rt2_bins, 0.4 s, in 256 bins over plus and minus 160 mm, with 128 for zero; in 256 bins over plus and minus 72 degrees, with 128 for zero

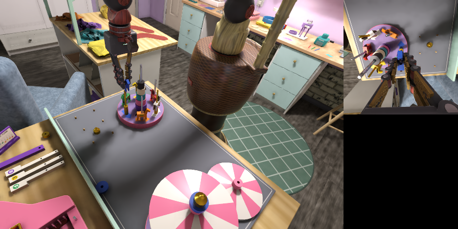R 593 191 211, -1 0 -100, 93 38 -1, 17. Camera 638 780 618, -29 -66 -70, -95 29 12

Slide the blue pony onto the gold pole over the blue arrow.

0 129 128 116 128 128 128 234
